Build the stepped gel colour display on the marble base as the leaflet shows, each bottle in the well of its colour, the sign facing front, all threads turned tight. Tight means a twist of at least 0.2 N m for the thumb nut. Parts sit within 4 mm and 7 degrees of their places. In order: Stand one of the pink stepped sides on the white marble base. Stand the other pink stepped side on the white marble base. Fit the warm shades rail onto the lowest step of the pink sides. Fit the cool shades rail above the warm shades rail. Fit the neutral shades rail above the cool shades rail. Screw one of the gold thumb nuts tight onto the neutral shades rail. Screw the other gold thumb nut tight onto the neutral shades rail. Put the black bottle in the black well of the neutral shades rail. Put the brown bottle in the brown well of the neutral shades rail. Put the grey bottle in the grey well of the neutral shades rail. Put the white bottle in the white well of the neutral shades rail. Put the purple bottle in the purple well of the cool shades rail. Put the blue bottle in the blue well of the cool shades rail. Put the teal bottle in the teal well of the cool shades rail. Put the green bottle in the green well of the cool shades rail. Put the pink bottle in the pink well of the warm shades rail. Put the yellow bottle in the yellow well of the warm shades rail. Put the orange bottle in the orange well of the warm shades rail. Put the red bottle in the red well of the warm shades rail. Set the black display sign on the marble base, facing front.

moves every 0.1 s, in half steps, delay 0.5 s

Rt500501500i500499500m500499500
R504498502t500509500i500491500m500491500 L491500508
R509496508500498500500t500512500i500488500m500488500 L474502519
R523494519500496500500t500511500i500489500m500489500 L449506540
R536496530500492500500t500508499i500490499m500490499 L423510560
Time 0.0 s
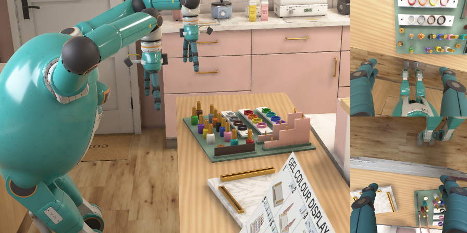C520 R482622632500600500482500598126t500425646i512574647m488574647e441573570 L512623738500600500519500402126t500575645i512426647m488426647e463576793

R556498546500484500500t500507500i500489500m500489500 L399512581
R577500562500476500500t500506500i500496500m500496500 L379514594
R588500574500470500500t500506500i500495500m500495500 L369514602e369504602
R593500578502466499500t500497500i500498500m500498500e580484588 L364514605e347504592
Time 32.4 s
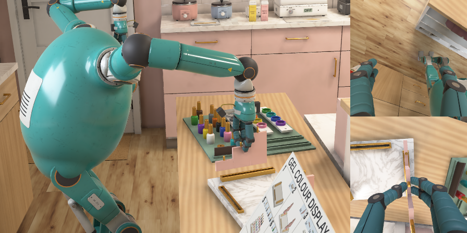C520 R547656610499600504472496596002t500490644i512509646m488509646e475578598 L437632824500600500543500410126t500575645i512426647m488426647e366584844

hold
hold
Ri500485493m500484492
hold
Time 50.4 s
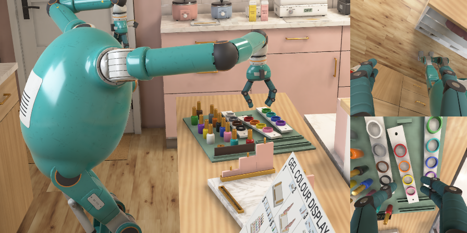C520 R574658715503600495598498518049t500467645i512533647m488532647e535597653 L437632824500600500543500410126t500575645i512426647m488426647e366584844

R497518499500490500500
R495530499498482501500
R494538497499478503500
R493544499501482502500
R496546500500488500500
R497546499500494500500
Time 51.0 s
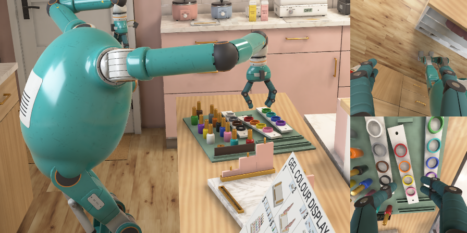C520 R574659715503600495598498521049t500467645i512533647m488532647e535598653 L437632824500600500543500410126t500575645i512426647m488426647e366584844

R500544500
R500534500
R500524500
hold
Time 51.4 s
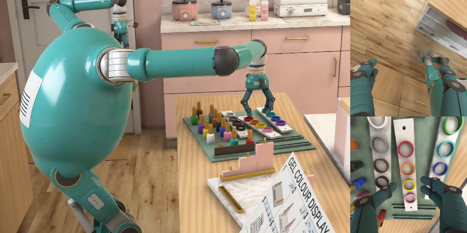C520 R572668715503600495594499534049t500467645i512533647m488532647e535601652 L437632824500600500543500410126t500575645i512426647m488426647e366584844

hold
R500500500
hold
Rt500504500i500496500m500496500
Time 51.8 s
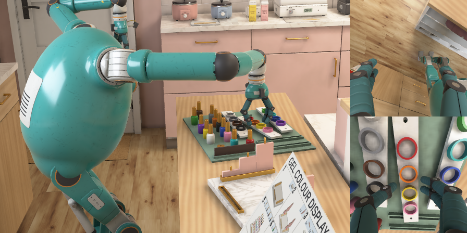C520 R572676715503600495594499535049t500467645i512533647m488532647e535606653 L437632824500600500543500410126t500575645i512426647m488426647e366584844

Rt500505500i500495500m500495500
Ri500495500m500495500
Rt500505500i500495500m500495500
Rt500505500i500495500m500495500
Rt500505500i500495500m500495500
Rt500505500i500495500m500495500
Rt500505500i500495500m500495500
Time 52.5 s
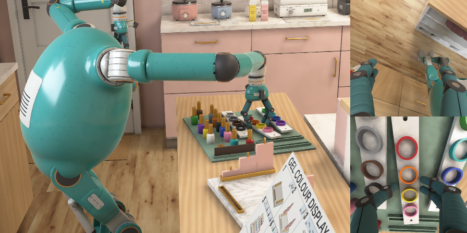C520 R572677715503600495594499535044t500469645i512530647m488530647e535606653 L437632824500600500543500410126t500575645i512426647m488426647e366584844

Rt500505500i500498500m500495500
Rt500505500i500501500m500499500
Rt500505500i500501500
Rt500501500i500498500m500498499
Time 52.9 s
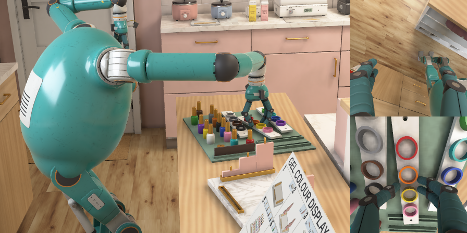C520 R572677715503600495594499535033t500475645i512525647m488525647e535606653 L437632824500600500543500410126t500575645i512426647m488426647e366584844

Rt500508497i500491498m500491497
Rt500516493i500485495m500484495
Rt500522490i500481493m500480493
hold
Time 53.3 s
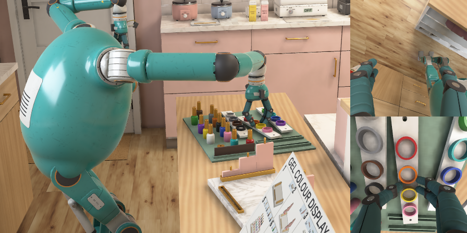C520 R572676715503600495594499535026t500480646i512524647m488523647e535606653 L437632824500600500543500410126t500575645i512426647m488426647e366584844

hold
R500500500
R499496498503500501500
R499488498
R500482500504500500500
R501480502506498499500
R500480500507498501500
R500484500
R500490500
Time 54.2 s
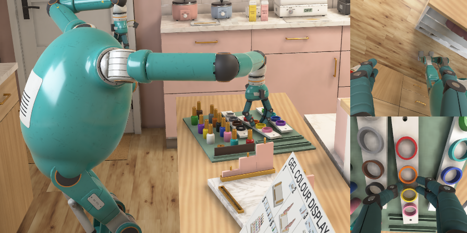C520 R572676714502600496594499535025t500480646i512523647m488523647e535606652 L437632824500600500543500410126t500575645i512426647m488426647e366584844

hold
R500498500
hold
hold
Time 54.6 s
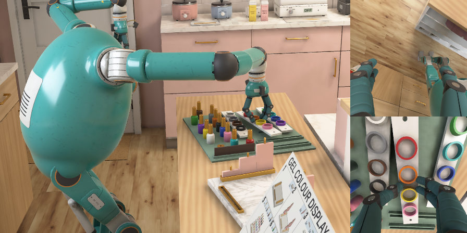C520 R572672714502600500593498536025t500480646i512523647m488523647e535605650 L437632824500600500543500410126t500575645i512426647m488426647e366584844

hold
R500486500
R500470500
R501444497e496470493
R499420489e494458490
R494398469500502500500e484454468
R488390442e475448452
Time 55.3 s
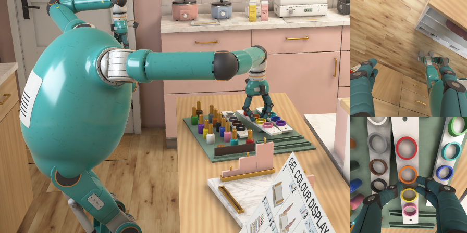C520 R572671715502600500593498536025t500480646i512523647m488523647e535604649 L437632824500600500543500410126t500575645i512426647m488426647e366584844

R481412410
R477438387
R474470370498502501500
R472482366
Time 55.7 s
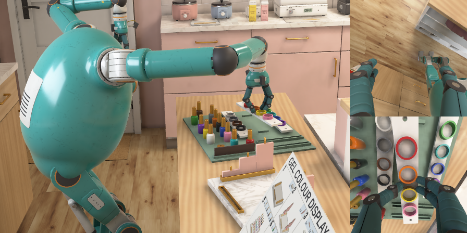C520 R572660714502600500593498536025t500480646i512523647m488523647e534599648 L437632824500600500543500410126t500575645i512426647m488426647e366584844

R471490365498502501500
R471492365499504503500
R471492365
R471492365498502501500
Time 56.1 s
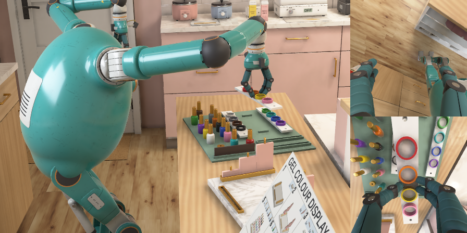C520 R568641696503600501594497535025t500480646i512523647m488523647e526590633 L437632824500600500543500410126t500575645i512426647m488426647e366584844

R472492366498504501500
R474490365e413486460
R474490365
R473492364500502500500
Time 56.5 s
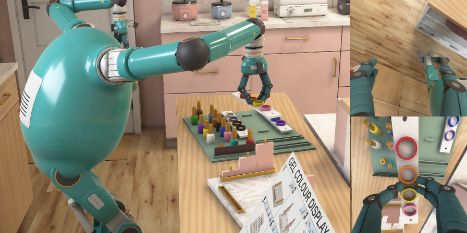C520 R562638667502600501594497533025t500480646i512523647m488523647e509585613 L437632824500600500543500410126t500575645i512426647m488426647e366584844

R472492362498504501500
R471492365498504501500
R472500366e457500490
R473512368498502501500e470504492
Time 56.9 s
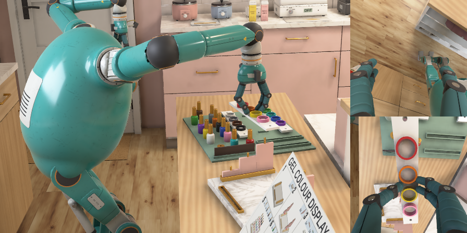C520 R556637637502600501595498531025t500480646i512523647m488523647e489581602 L437632824500600500543500410126t500575645i512426647m488426647e366584844

R476544380e483506494
R479576402e493510495
R487594436
R494594469
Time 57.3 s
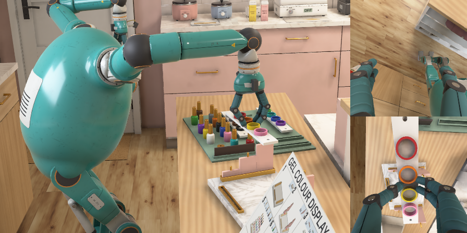C520 R550635608502600501596498529025t500480646i512523647m488523647e475578598 L437632824501600500543500410126t500575645i512426647m488426647e366584844

R499572489
R499546498
R500520500
R501506502
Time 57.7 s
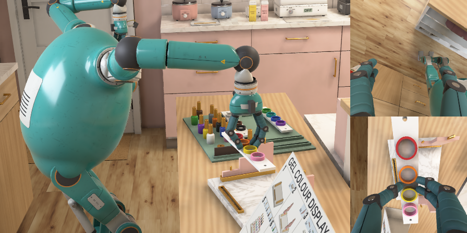C520 R544644582501600501596499528025t500480646i512523647m488523647e470580596 L437632824500600500543500410126t500575645i512426647m488426647e366584844

hold
hold
hold
hold
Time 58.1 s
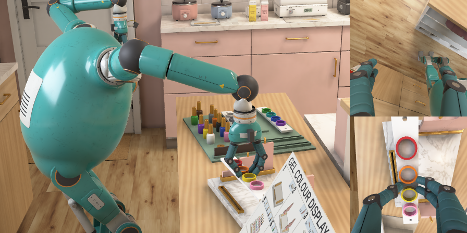C520 R543660578501600500596499528025t500480646i512523647m488523647e473582596 L437632824500600500543500410126t500575645i512426647m488426647e366584844

hold
R500500500
R502504503502502499500
R505508504
R504508502500500500500
R503506501
R500508500
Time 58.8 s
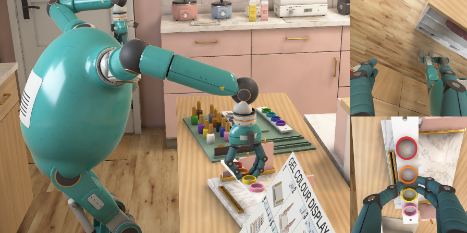C520 R544661578501600500596499528025t500480646i512523647m488523647e473582596 L437632824500600500543500410126t500575645i512426647m488426647e366584844

R500508500
R500508500
R500510500
R500510500
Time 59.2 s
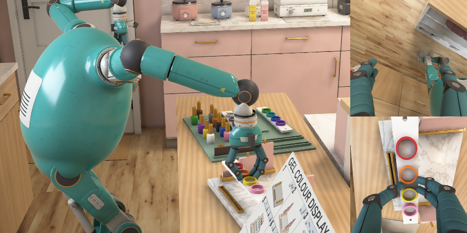C520 R544662578502600501596498527025t500480646i512523647m488523647e474582596 L437632824500600500543500410126t500575645i512426647m488426647e366584844

R500510500
R500508500
R498506501
hold
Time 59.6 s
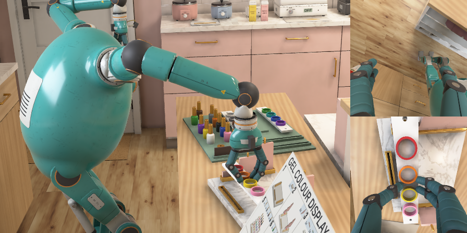C520 R544664578502600500596498528025t500480646i512523647m488523647e475582596 L437632824500600500543500410126t500575645i512426647m488426647e366584844

R500500500
hold
hold
hold
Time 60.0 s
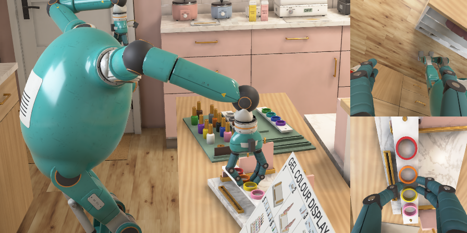C520 R544667578502600500596498528025t500480646i512523647m488523647e476582596 L437632824500600500543500410126t500575645i512426647m488426647e366584844

R500502500t500520491i500483494m500482494
Rt500508496i500493497m500492497
Rt500493499i500505499m500504499
R500498500t500486500i500510500m500510500
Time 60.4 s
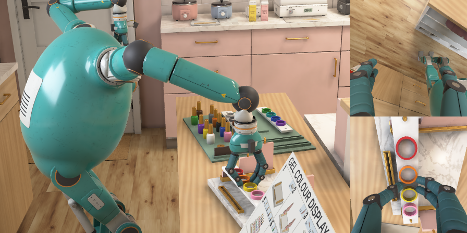C520 R544667578502600500596498528025t500480646i512523647m488523647e476582596 L437632824500600500543500410126t500575645i512426647m488426647e366584844

R500488500t500485501i500511500m500511500
R500474500
R500450500t500496500i500503500m500503500
R502426503t500500499
R506404519t500501500e481492499
R512394541e489492501
R522412575e505492504
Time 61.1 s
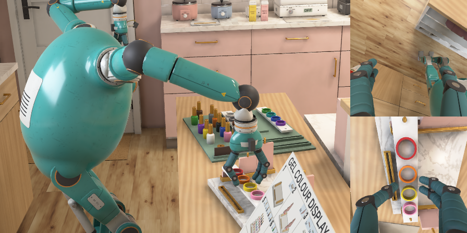C520 R544665578501600500596498528046t500468645i512531647m488531647e475582596 L437632824500600500543500410126t500575645i512426647m488426647e366584844

R530444605e519496505
R538478623500502500500
R538500628
R537514629
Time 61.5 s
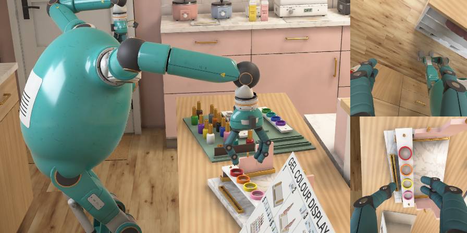C520 R545648581502600501596498528049t500466645i512533646m488533647e472581596 L437632824500600500543500410126t500575645i512426647m488426647e366584844

R537516629
R538516628503502501500
R538516628
R537516629502502499500
